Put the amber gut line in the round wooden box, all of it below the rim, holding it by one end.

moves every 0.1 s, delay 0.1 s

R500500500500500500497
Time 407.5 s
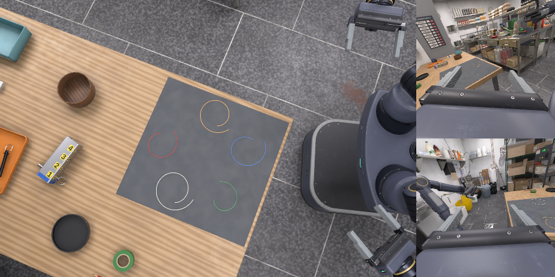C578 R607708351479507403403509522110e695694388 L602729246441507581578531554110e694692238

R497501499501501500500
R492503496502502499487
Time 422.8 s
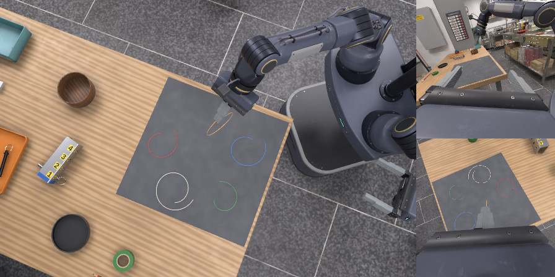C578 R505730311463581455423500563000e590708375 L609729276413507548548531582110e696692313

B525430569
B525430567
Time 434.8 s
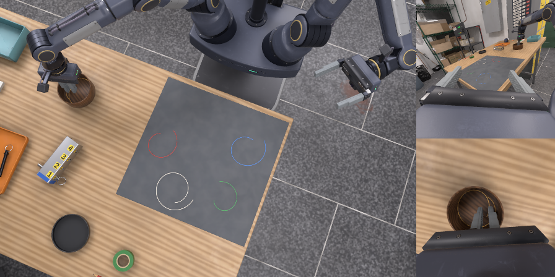C578 R386773349498598483400499509012e456707397 L583729334408507461465531589110e611691423

R502500500514490499500
R502500500512492500500
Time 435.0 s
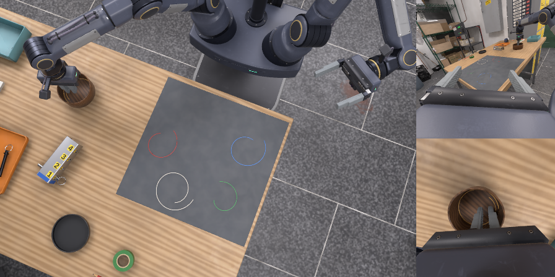C578 R386773349499600496400499499012e454713391 L583729334408507461465531589110e611691423

R501499502507496500500
R501499501503498500500
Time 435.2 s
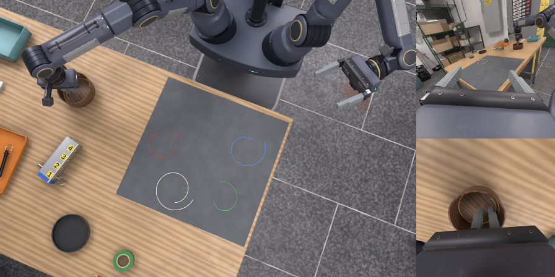C578 R387773349499600504400500494012e453715389 L583729334408507461465531589110e611691423

hold
hold
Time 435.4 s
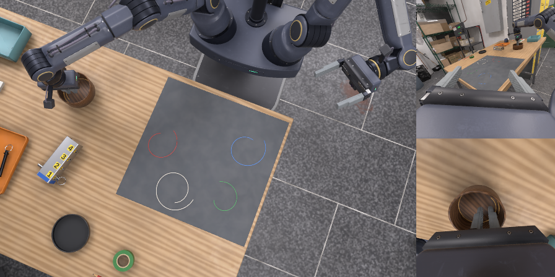C578 R387773349499600505400500494012e453715388 L583729334408507461465531589110e611691423

R501496501498501500500
R501492501497501500500
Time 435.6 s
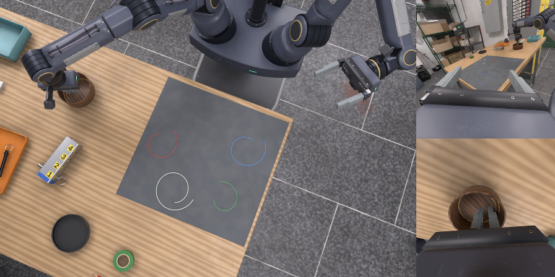C578 R387773349499600505400500493012e453715389 L583729334408507461465531589110e611691423

R502486501495502500500
R503482500493502500507
